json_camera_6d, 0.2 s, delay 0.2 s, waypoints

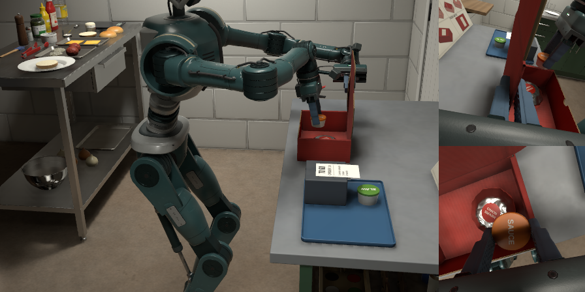R 300 -88 1688, 25 91 33, -29 40 -87, 47. L 428 -189 1808, -19 63 -76, -98 -4 21, 8. Base. Camera 757, -4 -91 -41
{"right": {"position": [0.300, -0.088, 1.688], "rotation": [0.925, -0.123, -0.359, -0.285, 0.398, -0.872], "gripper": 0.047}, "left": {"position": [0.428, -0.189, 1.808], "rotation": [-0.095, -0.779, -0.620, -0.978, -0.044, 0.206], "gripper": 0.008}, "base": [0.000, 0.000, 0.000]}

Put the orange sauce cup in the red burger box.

{"right": {"position": [0.351, -0.124, 1.772], "rotation": [0.965, -0.226, -0.131, -0.025, 0.418, -0.908], "gripper": 0.044}, "left": {"position": [0.429, -0.186, 1.810], "rotation": [-0.091, -0.782, -0.617, -0.979, -0.044, 0.200], "gripper": 0.006}, "base": [0.000, 0.000, 0.000]}
